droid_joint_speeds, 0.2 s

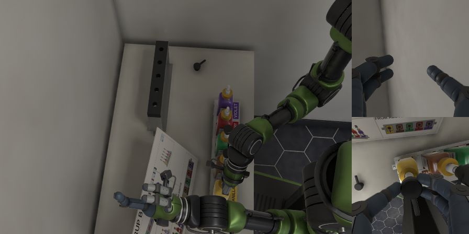R joints -55 -10 119 18 -77 139, 279 91 252, 12 -6 -99, 8 -99 7, 21, tips 0 -20 144, 12 17 146, -12 19 146. L joints 15 -18 142 0 -12 0, 461 323 735, 45 12 88, 85 23 -47, 50, tips 0 34 146, 12 -33 147, -12 -33 147. Torso joints 837. Base. Camera 311 484 1548, 13 -39 -91, -96 -29 -1

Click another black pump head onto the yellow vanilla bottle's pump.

[0.00, 0.00, 0.00, 0.00, 0.00, 0.00, 0.95, 0.000, -0.029, 0.019, 0.000, 0.023, 0.011, 0.000, 0.029, 0.014, 0.00, 0.00, 0.00, 0.01, 0.01, -0.01, 0.60, 0.000, 0.000, 0.000, 0.000, 0.000, 0.000, 0.000, 0.000, 0.000, 0.001, 0.000, 0.000, 0.00]
